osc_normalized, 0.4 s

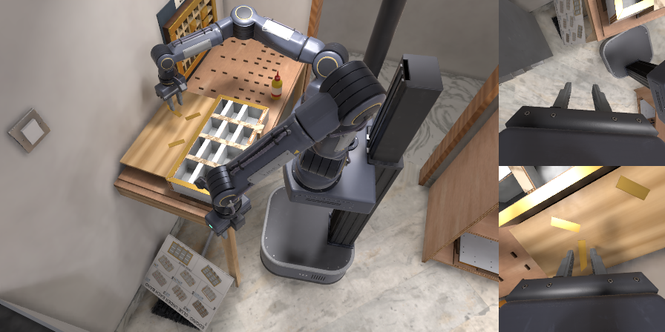R 621 -90 943, 0 0 -100, 51 86 0, 31. L 279 425 1052, 0 -1 -100, -58 -81 1, 40. Base. Camera 151 770 1879, 12 -55 -83, -98 -19 -2

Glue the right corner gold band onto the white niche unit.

[-0.001, 0.002, -0.034, 0.000, 0.000, 0.000, 0.44, 0.000, 0.000, 0.000, 0.000, 0.000, 0.000, 0.28, 0.000, 0.000, 0.000]
